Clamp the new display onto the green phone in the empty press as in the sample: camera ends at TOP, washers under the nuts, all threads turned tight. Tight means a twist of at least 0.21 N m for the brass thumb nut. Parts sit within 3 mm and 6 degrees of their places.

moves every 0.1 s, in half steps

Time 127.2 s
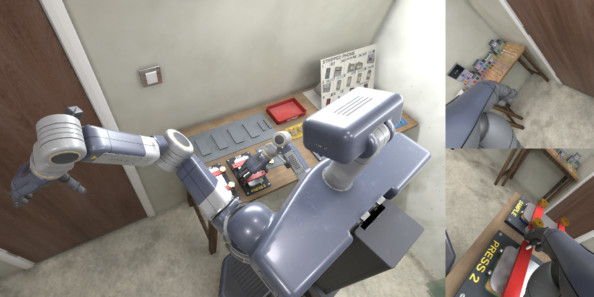C553 R545759402499600499411498454096t515476616i521618617m504618619r488612619l473606601e607738360 L407641320500600500600500503096t515512623i521394624m504394625r487393622l472396602e471645353

Rt497498498i500502498m500503498r500508494l499511491
R503496500t500498498m500503498r500508495
R503490500t500498498r500505497l499506494
R501476498t501499499
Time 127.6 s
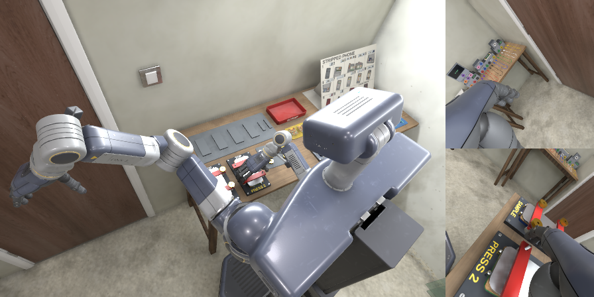C553 R546758402499600499411498454096t515475615i521620615m504621617r487621613l472615595e607738361 L407641320500600500600500503096t515512623i521394624m504394625r487393622l472396602e471645353

R501464498
R503462500
R503466500
R503480500
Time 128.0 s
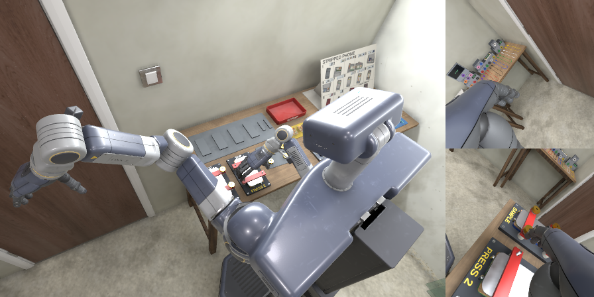C553 R545751401499600499411498454096t515474615i521620615m504621616r487621613l472615594e608739366 L407641320500600500600500503096t515512623i521394624m504394625r487393622l472396602e471645353

R503492500
hold
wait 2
Rt500500501i499498502m500493502r500498500
Rt503504504i497494505m500468502r500476505l499497502
